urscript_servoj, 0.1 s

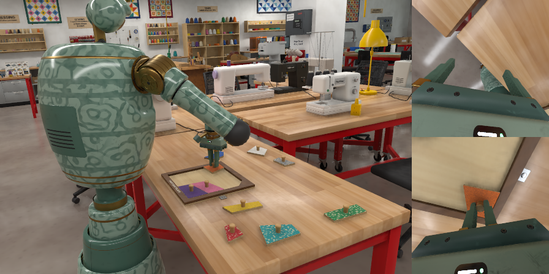R joints 28 50 -47 116 85 -112 -88, 362 -259 34, 0 0 -100, 10 100 0, 16. L joints 47 -17 38 96 28 -158 25, 484 336 135, 1 0 -100, 0 -100 0, 110. Torso joints 349. Base. Camera -747 -898 547, 82 50 -29, 50 -86 -5
servoj([0.4909, 0.8640, -0.8232, 2.0311, 1.4894, -1.9558, -1.5349]) # right
rq_move(218) # right
servoj([0.8190, -0.3013, 0.6553, 1.6736, 0.4970, -2.7529, 0.4444]) # left
rq_move(0) # left
set_torso([0.349])
set_base([0.000, 0.000, 0.0000])

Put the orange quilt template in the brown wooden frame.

servoj([0.4882, 0.8606, -0.8229, 2.0231, 1.4811, -1.9487, -1.5434]) # right
rq_move(255) # right
servoj([0.8192, -0.3010, 0.6547, 1.6723, 0.4967, -2.7522, 0.4448]) # left
set_base([0.000, 0.000, 0.0002])
